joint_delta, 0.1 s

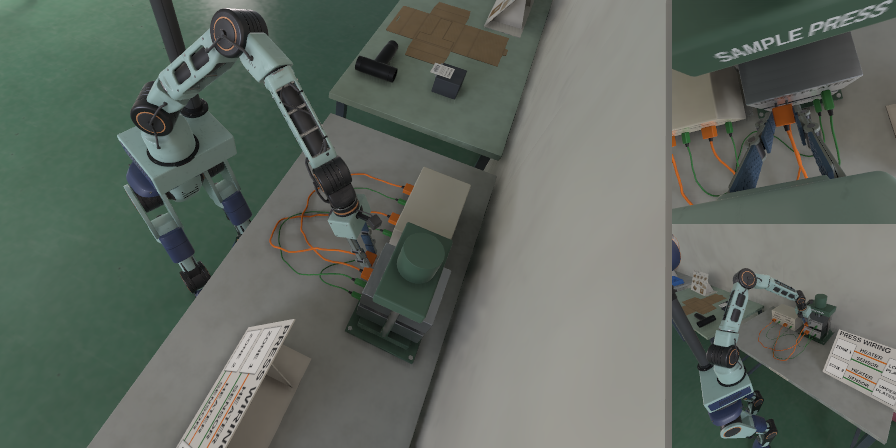R joints -44 42 -39 92 48 36 -40, 651 205 170, 39 16 -91, 39 -92 0, 33. Torso joints 381. Base. Camera 923 -224 1071, -37 40 -84, 66 74 6

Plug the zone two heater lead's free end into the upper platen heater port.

R507518501471500507511467 B500500500
